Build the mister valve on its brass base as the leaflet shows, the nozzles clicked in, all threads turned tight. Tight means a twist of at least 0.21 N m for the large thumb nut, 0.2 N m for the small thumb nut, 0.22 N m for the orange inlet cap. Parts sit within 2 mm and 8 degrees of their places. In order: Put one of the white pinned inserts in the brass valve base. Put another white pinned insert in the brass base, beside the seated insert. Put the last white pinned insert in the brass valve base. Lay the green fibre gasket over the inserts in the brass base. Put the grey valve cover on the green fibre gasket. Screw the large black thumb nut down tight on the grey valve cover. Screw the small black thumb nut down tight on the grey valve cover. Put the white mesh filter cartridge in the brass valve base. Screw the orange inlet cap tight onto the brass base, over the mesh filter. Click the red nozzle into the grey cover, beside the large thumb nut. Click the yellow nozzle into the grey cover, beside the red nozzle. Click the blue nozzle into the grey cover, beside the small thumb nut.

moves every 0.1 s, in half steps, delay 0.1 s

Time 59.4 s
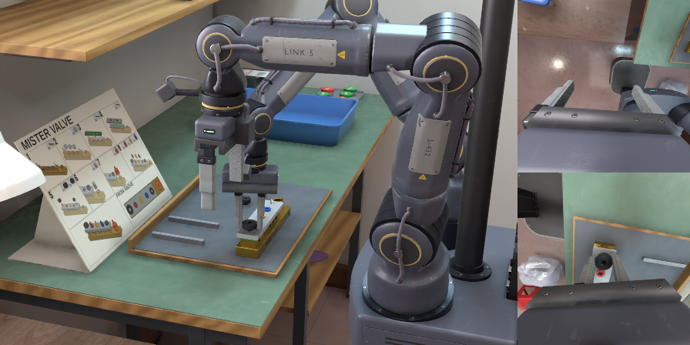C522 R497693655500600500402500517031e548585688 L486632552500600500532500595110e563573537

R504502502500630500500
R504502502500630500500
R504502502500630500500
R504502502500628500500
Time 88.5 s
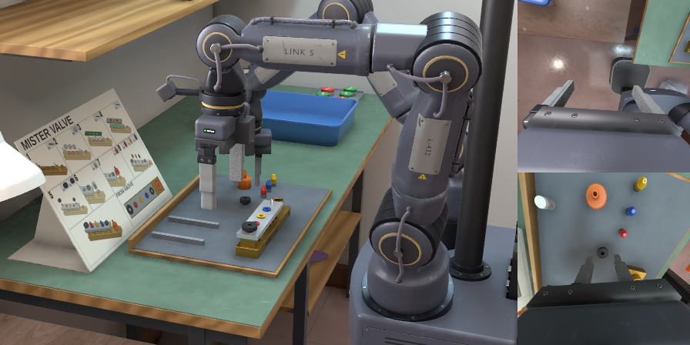C522 R495696722500600500600500502038e545587688 L487632552500600500532500595110e563573537

R497530497
R498536499
R501540498
R503540499
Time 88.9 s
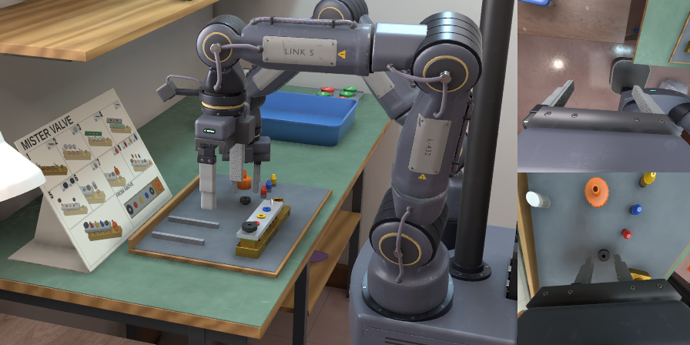C522 R494702721500600499600500502038e542590689 L487632552500600500532500595110e563573537

R503524499
hold
hold
R502498501500500500482
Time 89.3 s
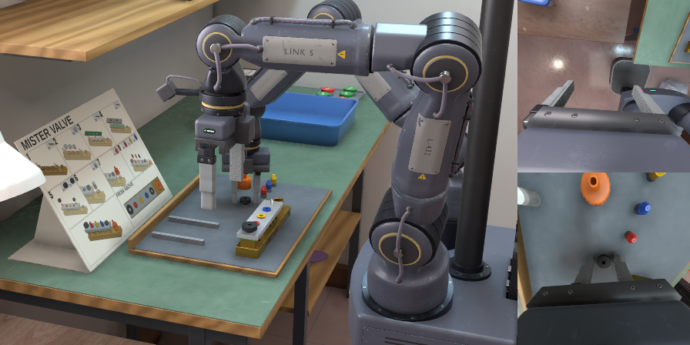C522 R495707721500600499600500502038e540593690 L487632552500600500532500595110e564573537

hold
hold
hold
hold
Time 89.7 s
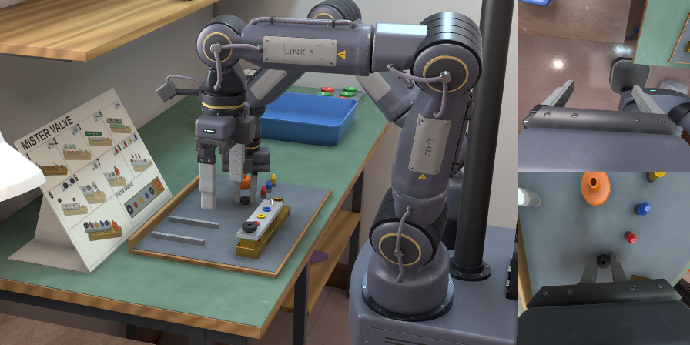C522 R495707721500600499600500502024e540593690 L487632552500600500532500595110e564573537

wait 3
R501482498500496500500
R502464496500488500500
R506448492501460503500
R511446485502428501500
R513450479500404500500
